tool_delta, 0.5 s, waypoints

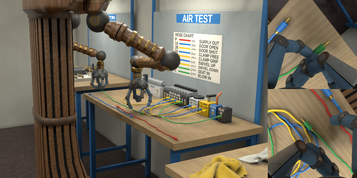R 40 570 2268, 9 99 -15, -49 17 85, 0, tips 0 35 114, 65 0 179, 0 -8 138, -64 0 179. L -282 589 2870, -8 98 15, -49 -17 85, 0, tips 0 -35 115, 11 -1 156, 0 7 139, -11 -1 156. Base. Camera 628, 0 20 98, 100 0 0

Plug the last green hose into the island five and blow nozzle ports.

R500530489t500499507i500500500m499495492r500500500 L500537507t500501504i492500494m500505491r508500494 B500500500
